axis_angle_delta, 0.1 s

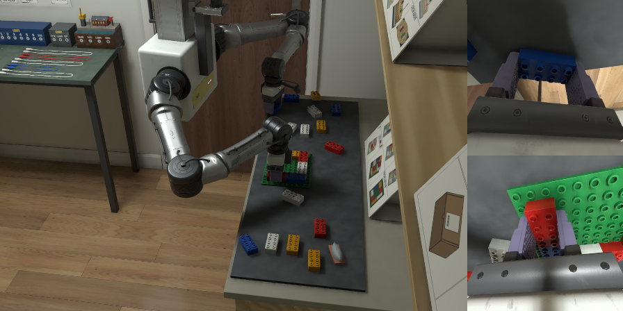R 460 -290 35, 0 0 -100, -16 99 0, 30. L 322 148 28, 0 0 -100, -20 -98 0, 62. Base. Camera 829 -1657 1119, -29 76 -58, 94 33 -3

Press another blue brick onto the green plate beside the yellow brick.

right position: 0.0 0.0 -0.1; rotation: 0.05 -0.06 -1.00 0.5; gripper: 4.5
left position: 0.0 0.1 0.0; gripper: 5.3
base: 0.0 0.0 0.0
